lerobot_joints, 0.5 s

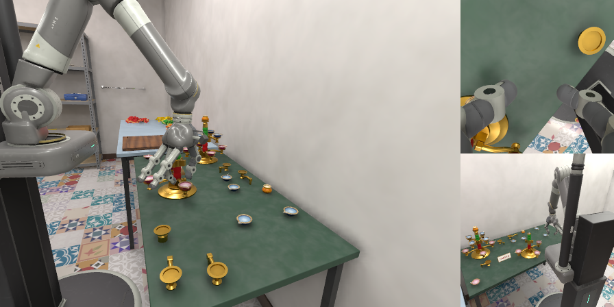R joints -17 20 -28 124 0 47 107, 478 -64 172, -4 -2 -100, -75 -66 4, 42, tips 0 -34 176, 30 124 157, 0 31 178, -30 125 157. Torso joints 734. Base. Camera 493 -761 455, 20 94 -28, 98 -19 5
{"j1.pos": -17.4, "j2.pos": 20.5, "j3.pos": -28.2, "j4.pos": 123.7, "j5.pos": 0.0, "j6.pos": 47.4, "j7.pos": 107.3, "grip.pos": 28, "thumb_x.pos": 0.0, "thumb_y.pos": -33.9, "thumb_z.pos": 175.7, "index_x.pos": 30.3, "index_y.pos": 124.3, "index_z.pos": 157.1, "middle_x.pos": 0.0, "middle_y.pos": 31.5, "middle_z.pos": 177.7, "ring_x.pos": -30.3, "ring_y.pos": 124.6, "ring_z.pos": 157.1, "t1.pos": 734.0, "forward.pos": 0.0, "left.pos": 0.0, "turn_left.pos": 0.0}

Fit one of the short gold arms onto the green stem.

{"j1.pos": -0.8, "j2.pos": 30.5, "j3.pos": -30.1, "j4.pos": 119.3, "j5.pos": 10.2, "j6.pos": 43.6, "j7.pos": 107.1, "grip.pos": 28, "thumb_x.pos": 0.0, "thumb_y.pos": -34.3, "thumb_z.pos": 175.8, "index_x.pos": 30.3, "index_y.pos": 124.4, "index_z.pos": 157.0, "middle_x.pos": 0.0, "middle_y.pos": 32.4, "middle_z.pos": 177.8, "ring_x.pos": -30.3, "ring_y.pos": 124.3, "ring_z.pos": 157.4, "t1.pos": 732.8, "forward.pos": 0.0, "left.pos": 0.0, "turn_left.pos": 0.0}
